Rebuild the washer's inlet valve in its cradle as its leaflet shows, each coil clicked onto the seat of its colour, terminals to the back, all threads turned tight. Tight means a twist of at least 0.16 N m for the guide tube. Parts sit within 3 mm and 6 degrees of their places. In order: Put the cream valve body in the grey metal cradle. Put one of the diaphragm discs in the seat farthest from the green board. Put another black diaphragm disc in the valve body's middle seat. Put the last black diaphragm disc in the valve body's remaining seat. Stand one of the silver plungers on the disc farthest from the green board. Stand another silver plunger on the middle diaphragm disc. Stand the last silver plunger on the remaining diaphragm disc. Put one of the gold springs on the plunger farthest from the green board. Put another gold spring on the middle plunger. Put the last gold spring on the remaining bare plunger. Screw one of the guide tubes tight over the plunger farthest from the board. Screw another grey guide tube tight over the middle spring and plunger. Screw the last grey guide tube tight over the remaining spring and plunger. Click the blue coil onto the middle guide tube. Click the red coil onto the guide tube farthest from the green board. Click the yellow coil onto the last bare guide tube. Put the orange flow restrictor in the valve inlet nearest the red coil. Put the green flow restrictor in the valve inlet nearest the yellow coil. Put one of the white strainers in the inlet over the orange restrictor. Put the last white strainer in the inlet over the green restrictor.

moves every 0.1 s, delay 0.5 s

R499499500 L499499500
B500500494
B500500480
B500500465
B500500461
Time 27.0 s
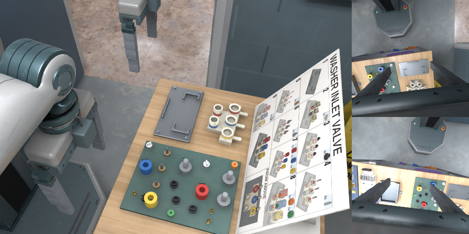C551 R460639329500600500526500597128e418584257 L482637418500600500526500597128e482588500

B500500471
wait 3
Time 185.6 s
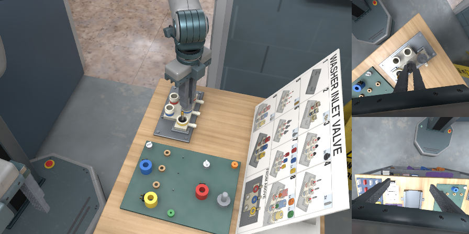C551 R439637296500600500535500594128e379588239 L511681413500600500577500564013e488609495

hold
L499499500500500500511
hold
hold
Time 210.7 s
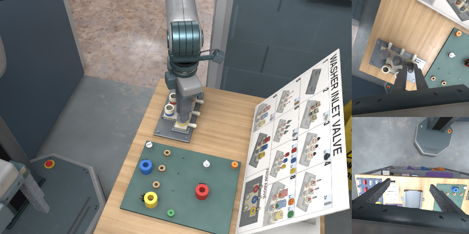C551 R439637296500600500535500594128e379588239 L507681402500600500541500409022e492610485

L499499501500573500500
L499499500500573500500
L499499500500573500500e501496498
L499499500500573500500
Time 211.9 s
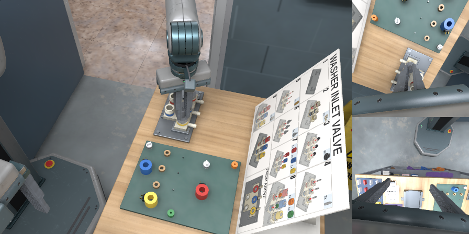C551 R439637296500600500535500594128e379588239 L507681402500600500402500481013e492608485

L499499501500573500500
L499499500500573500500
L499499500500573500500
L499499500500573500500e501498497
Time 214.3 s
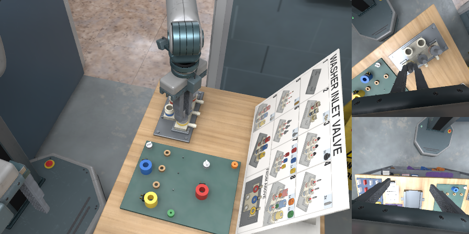C551 R439637296500600500535500594128e379588239 L507681402500600500559500581022e492606485

L500499500500433500500
L499499500500432500500
L499500501500432500500
L499499501500432500500e500502500
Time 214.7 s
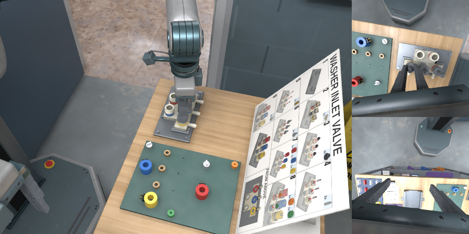C551 R439637296500600500535500594128e379588239 L507681402500600500486500599022e492606485

L499499501500433500500
L499499501500433499500
L499499501500433499500
L499499501500432499500e500502500
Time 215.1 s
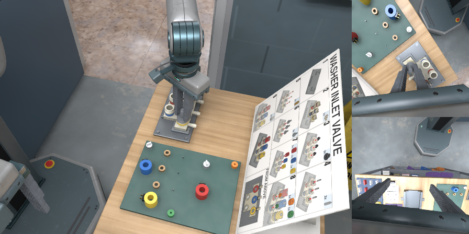C551 R439637296500600500535500594128e379588239 L507681401500600500421500561022e492607485

L499499501500432500500
L499499500500432500500
L499499500500433500500
L500499500500436500500
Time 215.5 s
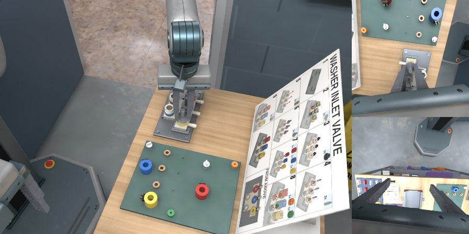C551 R439637296500600500535500594128e379588239 L507681402500600500401500488022e492608485

L499499501500454500500
L499500501500478500478
L499499501500512499500e501496498
L499499501500540499500
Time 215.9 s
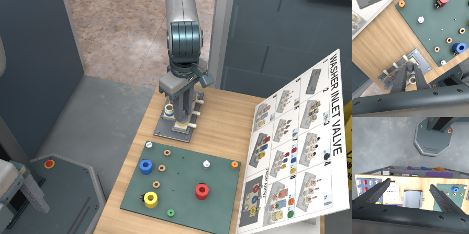C551 R439637296500600500535500594128e379588239 L507681402500600500437500422022e492608485

L499499501500558500500
L499499501500566500500
L499499500500567500500
L499499500500568500500e500498500
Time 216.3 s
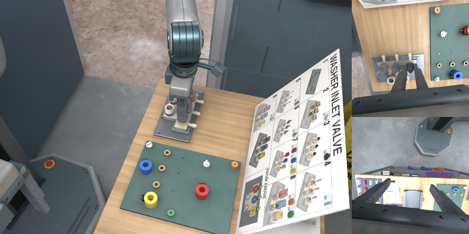C551 R439637296500600500535500594128e379588239 L507681402500600500480500402014e492610485

L499499500500568500500
L499499500500568500500
L499500501500567500500
L499499501500567500500e501496498
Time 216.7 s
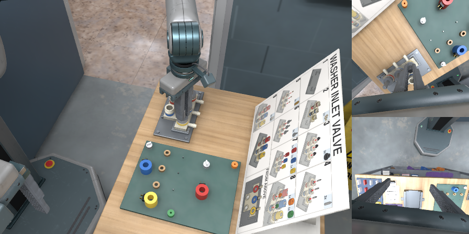C551 R439637296500600500535500594128e379588239 L507681402500600500426500432013e492609485

L499499501500567500500
L499499501500568500500
L499499501500568500500
L499499501500568501500
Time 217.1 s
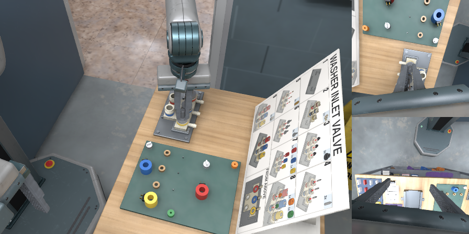C551 R439637296500600500535500594128e379587239 L507681402500600500400500503013e492608485

L499499501500568500500
L499499501500568500500e501496497
L499499500500568500500
L499499500500567500500
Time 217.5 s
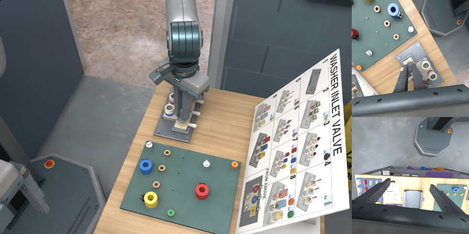C551 R439637296500600500535500594128e379588239 L507681402500600500430500572013e492607485

L499499500500568500500
L500499501500568500500
L499499501500568500500
L499499501500565500500e501496497
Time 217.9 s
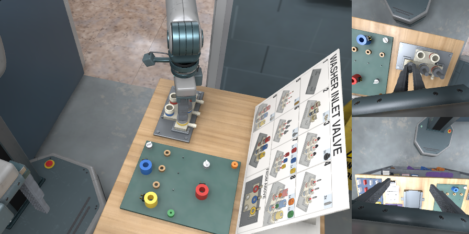C551 R439637296500600500535500594128e379588239 L507681402500600500501500600013e492606485

L499499501500547500500
hold
hold
hold
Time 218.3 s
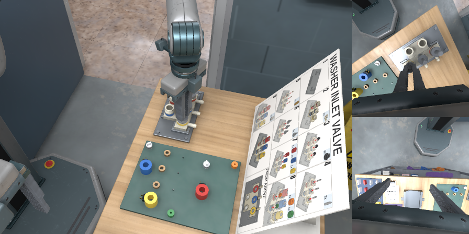C551 R439637296500600500535500594128e379588239 L507681402499600500570500571014e492606485

hold
hold
L499499501500501500511
hold
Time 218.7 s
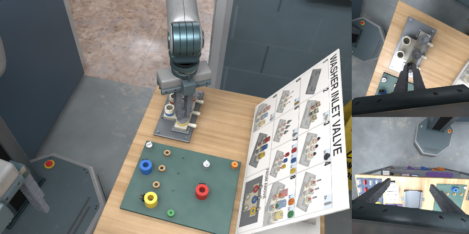C551 R439637296500600500535500594128e379588239 L507681402500600500596500530013e492604485

hold
hold
hold
L499498500
L499494500
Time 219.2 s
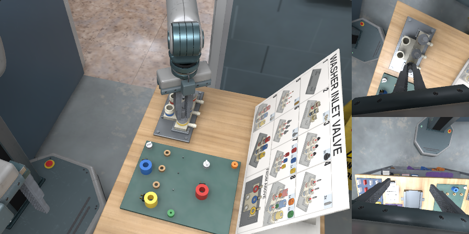C551 R439637296500600500535500594128e379588239 L507681402500600501596500528024e492604485

L499488500
L498478499500498500500
L497468497500495500500
L494465492500484500500
L489473485500467500500
L485483479500452500500
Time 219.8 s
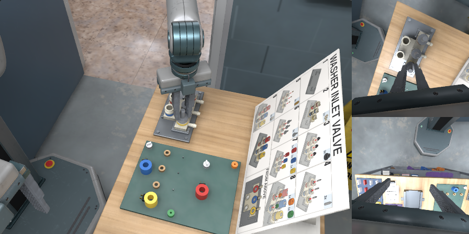C551 R439637296500600500535500594128e379588239 L507680402499600501596500528024e492604485

L483492475500444500500
L482496474500441500500e506497474
L482499474500441500500e506497473
Re502501500 L482500474500440500510e504497474
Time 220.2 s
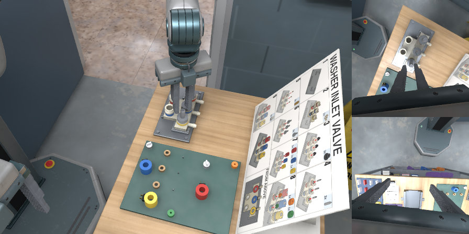C551 R439637296500600500535500594128e379588239 L506671400500600500593500537024e493600484

L482501474500440500500e505500472
L481503474500440500513e504500474
L482501474500440500500
L482502474500440500500
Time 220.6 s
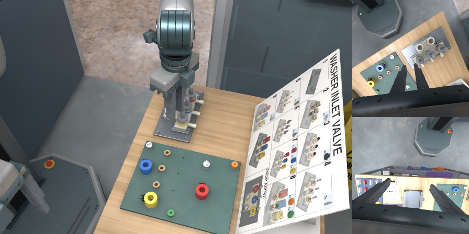C551 R439637296500600500535500594128e379588239 L501668392500600500553500585024e494598478

L482502474499440500500
L482505474499440500500
L482507475500440500500
L483510476500440500500
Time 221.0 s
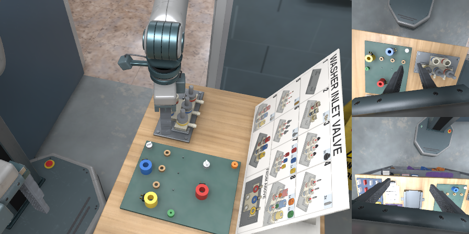C551 R439637296500600500535500594128e379588239 L496669383500600500488499599045e496597469

L485514478500440500500e500505472
Re501499500 L487519481500442499500e500509477
L489523484500446499500
L491524489500458499500
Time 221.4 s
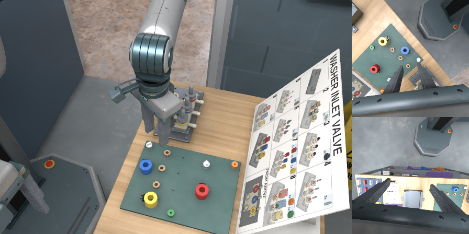C551 R439637296500600500535500594128e379588239 L490670374500600500428500569045e497597460

L493523494499475500500
L497517498499489500500
L498511500
L499506500
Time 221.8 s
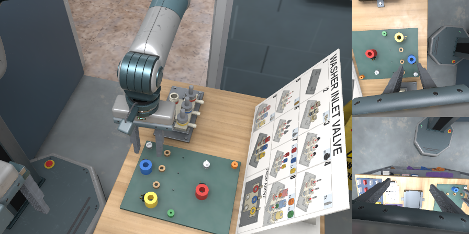C551 R439637296500600500535500594128e379589239 L485675366500600501400500508045e497599451

hold
hold
hold
hold
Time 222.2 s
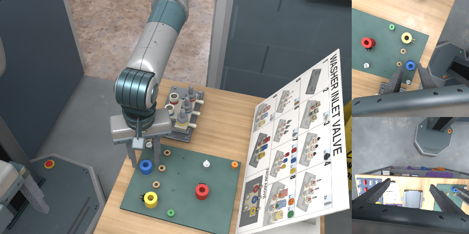C551 R439637296500600500535500594128e379588239 L483683364500600500402500479045e497604447

hold
L500499502
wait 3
L499504502
L498509503
L498512503
L499511502
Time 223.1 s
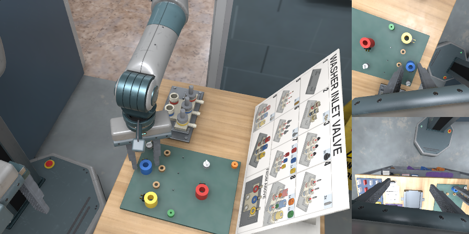C551 R439637296500600500535500594128e379588239 L483684364500600500402500479045e497605447

L500507501
L500503501500500499460
L499501501500500500460
L499500501500500500468
hold
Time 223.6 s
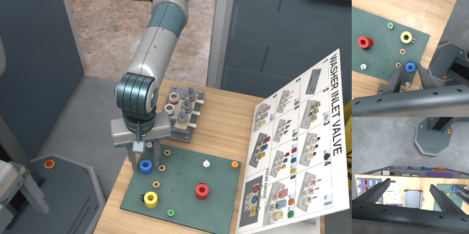C551 R439637296500600500535500594128e379588239 L483686364500600500402500479045e497607447

L499499501
L499498501
L499496501
L500491501
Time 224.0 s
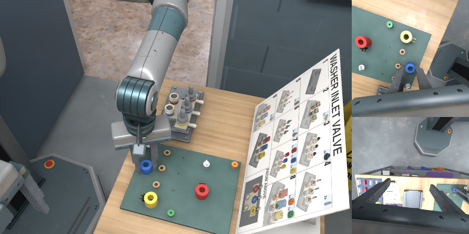C551 R439637296500600500535500594128e379588239 L483688364500600500402500479031e497608447

L500483502
L500471503
L502459505500503500500
L506454514500519500500
L513455524500537500500
L519465537500551500500e499479538
L524475545500557500500
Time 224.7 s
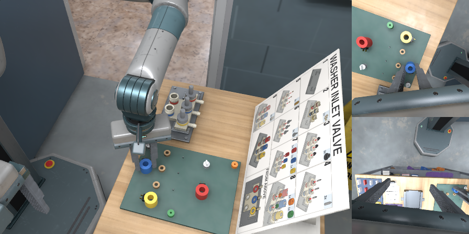C551 R439637296500600500535500594128e379588239 L483686364500600500402500479031e497607447

L527486551500559500500
L528492552500559500500
L528496552501560500500
L528497552501560500500
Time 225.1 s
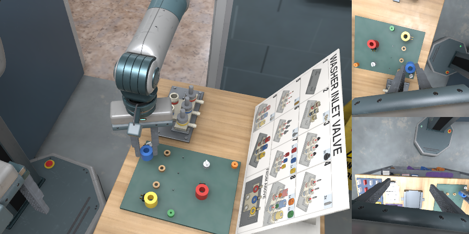C551 R439637296500600500535500594128e379588239 L485673367500600500400500496031e497599452

L528498553501560500500e489502547
L528498552500559500500e488502544
L526501550500556500500e487503542
L523504545500552500500e488505535
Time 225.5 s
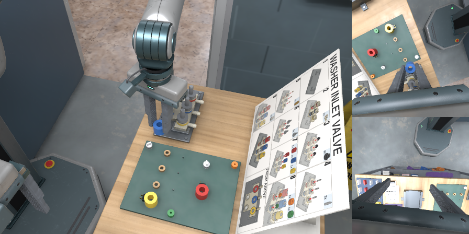C551 R439637296500600500535500594128e379588239 L494666383500600499418500558031e496596468

L517507534500539499500e491507524
L512508523501525499500e494506516
L506507512501513499500e498505505
L502506506e500504500
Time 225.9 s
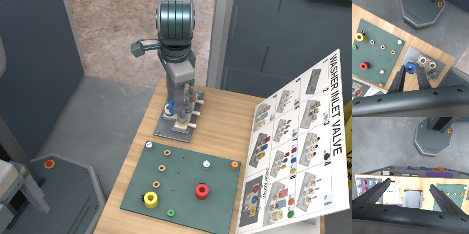C551 R439637296500600500535500594128e379588239 L503666400500600500473500596031e492597485

Le500500500
L499501500500500500500
L499499500
hold
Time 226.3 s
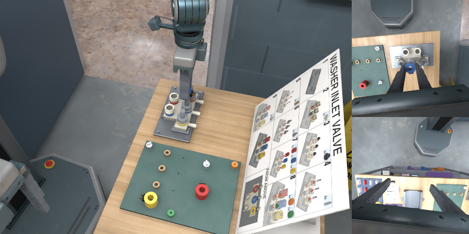C551 R439637296500600500535500594128e379588239 L510668412500600499522501598031e489598495

hold
hold
hold
hold
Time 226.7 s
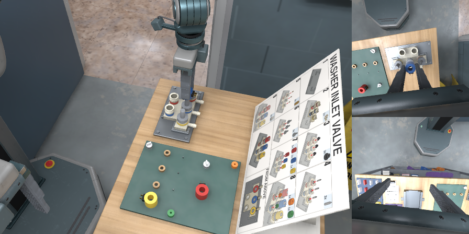C551 R439637296500600500535500594128e379588239 L511670414500600500527500596031e488599496

L499499500
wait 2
L499500500
L499502499
L499504499
L499505499
L499506500
L499506501
L499506501
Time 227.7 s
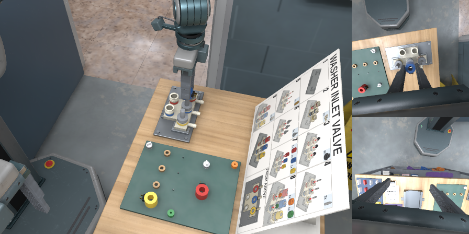C551 R439637296500600500535500594128e379588239 L511670413500600500526500596031e488599495

L499506501
L499506500
L499506500
L499506500
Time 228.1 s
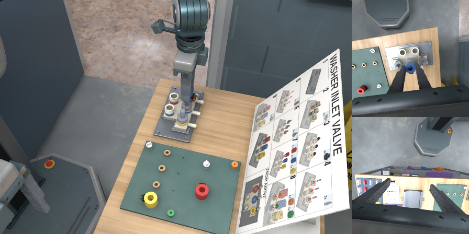C551 R439637296500600500535500594128e379588239 L511672413500600500526500596031e489599495

L499505500
L499505501
L499505501
L499506501
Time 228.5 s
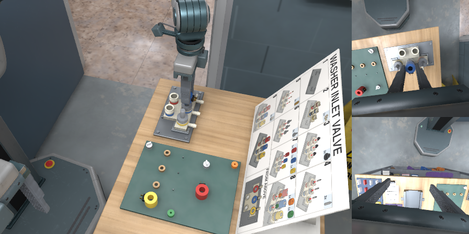C551 R439637296500600500535500594128e379588239 L511674413500600500526500596031e489601495

L499506500
L499506500
L499506500
L498506500
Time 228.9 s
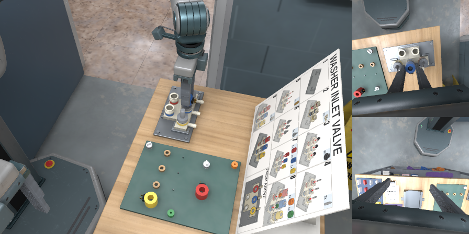C551 R439637296500600500535500594128e379588239 L511676413500600500526500596031e489602495

L498508500
L498510500
L499513501
L500500500500500500500
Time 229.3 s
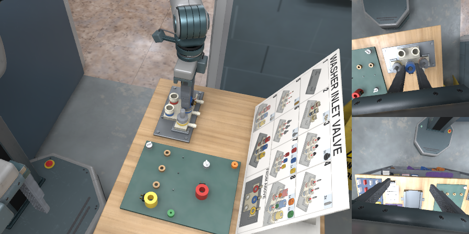C551 R439637296500600500535500594128e379588239 L511678413500600500526500596031e489603495

L499499500
hold
hold
hold
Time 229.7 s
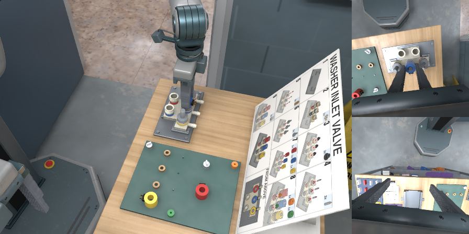C551 R438637296500600500535500594128e379588239 L511678413501600500526499596031e489603495

hold
L499498501500500500510
L498498501500500501506
hold
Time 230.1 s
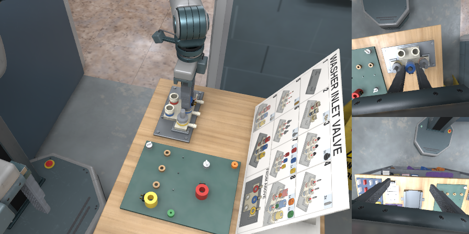C551 R439637296500600500535500594128e379588239 L511679413500600500526500596031e489603495

hold
L499500500
L499499500
L499497500
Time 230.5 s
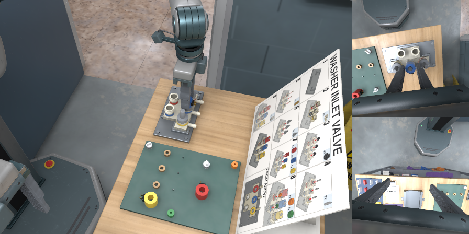C551 R439637296500600500535500594128e379588239 L511679413501600500526500596041e489603495

L499492501
L499486500
L500478494499495500500
L501471484500489500500
L504473468500476500500
L506481451500464500503
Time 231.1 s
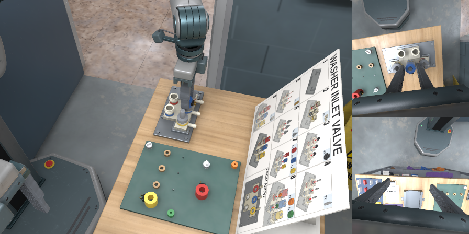C551 R439637296500600500535500594128e379588239 L511678413500600500526500597037e489603495

L507492438500454500500e518495438
L507498432500450499506e516496434
L507502431500449499500
L507503432499448499500
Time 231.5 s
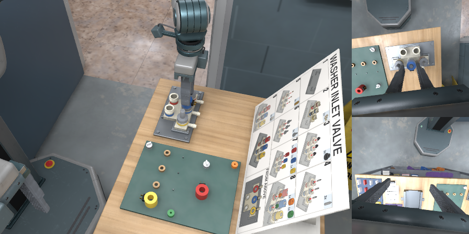C551 R439637296500600500535500594128e379588239 L511672411500600500522500598037e489601494

L508503432499448499500
L508503432499448499500
L508507432499448499500
L508512434499448499503
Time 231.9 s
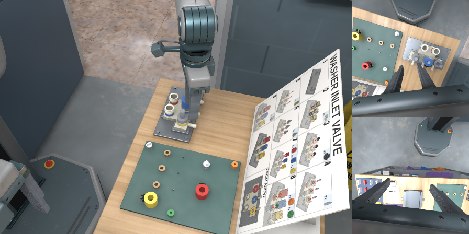C551 R439637296500600500535500594128e379588239 L513668393499600500476500597043e495598476

L506522444499453499500
L505530456499459499500
L503532473499471499500
L502528487
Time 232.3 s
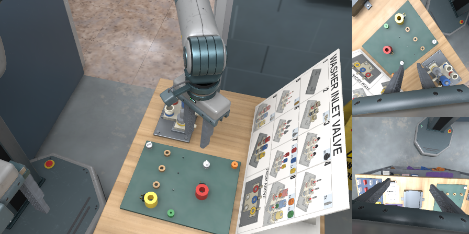C551 R439637296500600500535500594128e379588239 L516669370500600500426500567043e497598453

L501519496
L500511500
L500505501
hold
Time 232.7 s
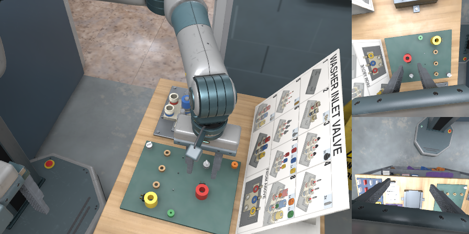C551 R439637296500600500535500594128e379588239 L519675350499600500402499518046e495602432

hold
hold
hold
hold
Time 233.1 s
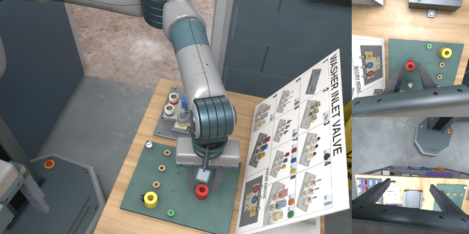C551 R439637296500600500535500594128e379588239 L519683347500600500400500504046e494607428

hold
L500499502
hold
hold
L499499502
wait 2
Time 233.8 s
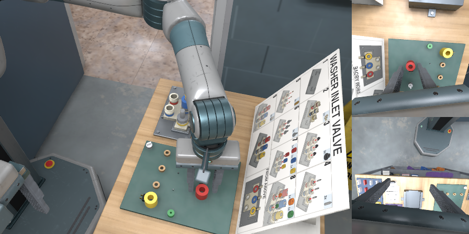C551 R439637296500600500535500594128e379588239 L519684347500600500400500504046e494607428

L499504501500503500500
L498510501500506500500
L498515501
L499515501
L499510501500501500500
L499504501500501500460
L499500501500500500460
L499499501500500500466
